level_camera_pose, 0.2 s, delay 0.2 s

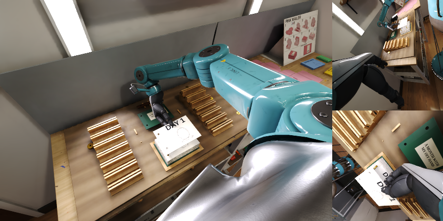R 19 471 360, 62 12 -78, -8 99 8, 0, tips 17 42 123, 22 55 125, 4 54 124. L -448 334 -78, 0 100 0, -31 0 -95, 96, tips 15 12 123, 21 -106 124, 4 -106 125. Base. Head -42 48. Camera 1389, 0 74 67, 100 0 0
R505618340562512422492599508000t500500500i500500500m500500500 L388583231500600500469500405096t500500500i500500500m500500500 B500500500 E500500

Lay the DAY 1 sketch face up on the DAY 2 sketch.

R505621340564510424497599511000t501516493i499491496m501492496
